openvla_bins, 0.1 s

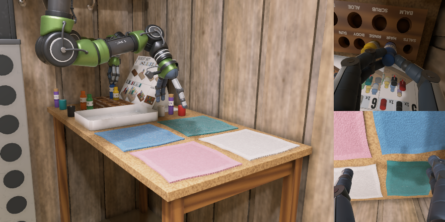R 17 -37 1141, 13 94 32, -58 -19 80, 126, tips 0 -75 146, 12 74 147, -12 74 147. L -308 -165 1767, -9 99 9, -57 -12 82, 12, tips 0 16 145, 12 -13 147, -12 -14 146. Base. Camera 1167, 1 -97 -22

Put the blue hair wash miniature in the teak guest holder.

128 128 128 128 128 128 255 128 128 128 128 128 128 128 128 128 128 130 128 128 128 128 1 128 128 128 128 128 128 128 128 128 128 128 128
